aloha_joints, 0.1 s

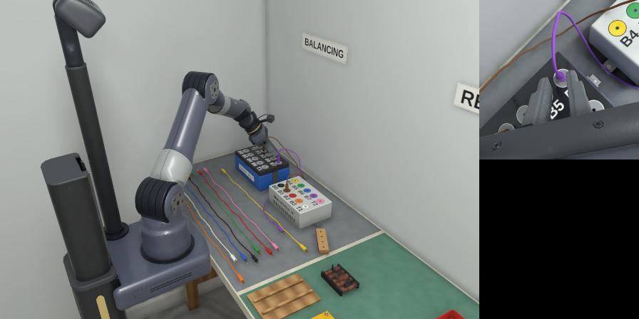R joints -36 55 63 -42 54 91, 625 267 143, 50 -31 -81, -53 -85 0, 21. Torso joints 550. Base. Camera -210 -995 966, 41 77 -49, 87 -49 -4
[-0.636, 0.967, 1.107, -0.728, 0.948, 1.592, 0.19, 0.550, 0.000, 0.000, 0.000]

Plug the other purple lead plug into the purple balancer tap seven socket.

[-0.640, 0.887, 1.094, -0.668, 1.031, 1.474, 0.19, 0.550, 0.000, 0.000, 0.000]
